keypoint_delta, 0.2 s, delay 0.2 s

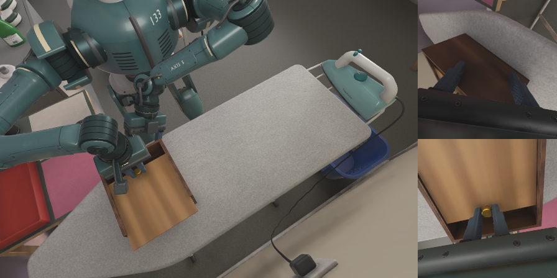R -227 571 193, 0 100 -1, -87 -1 -50, 19. L -238 627 275, -23 75 -62, 71 57 42, 80. Base. Camera 813, -5 90 44, 100 6 0

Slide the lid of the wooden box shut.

R485499527491500498507500507 L501500499505501500498496496 B500500500
